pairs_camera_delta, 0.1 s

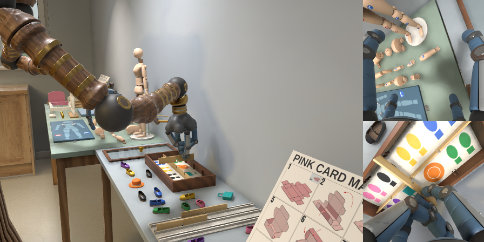R 10 140 1392, 10 96 25, 92 -18 35, 0, tips 0 35 115, 9 -1 177, 0 -8 139, -9 -1 177. L -386 -46 1762, 38 66 64, 70 24 -67, 195, tips 0 110 179, 110 0 179, 0 -110 179, -110 0 179. Base. Camera 500, 0 -98 -21

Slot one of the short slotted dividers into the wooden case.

R: position x=+0 y=+1 z=+0 rotation rx=+0.2 ry=+0.1 rz=-0.4 thumb thumb_x=+0 thumb_y=+0 thumb_z=+6 index index_x=-15 index_y=+0 index_z=-9 middle middle_x=+0 middle_y=-7 middle_z=-11 ring ring_x=+15 ring_y=+0 ring_z=-10 | L: position x=+0 y=+0 z=+0 rotation rx=+0.1 ry=+0.0 rz=+0.0 | base forward=+0 left=+0 turn_left=+0.0
